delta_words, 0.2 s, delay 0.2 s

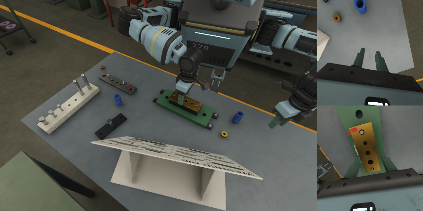R 108 564 481, -1 100 0, -54 0 -84, 61. L 433 519 308, -1 100 0, 97 1 26, 31. Base. Camera 650, -1 79 61, 100 2 0

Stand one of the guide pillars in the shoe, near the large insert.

R left 82 up 29 away 20 tipaway 0 L right 0 B500500500
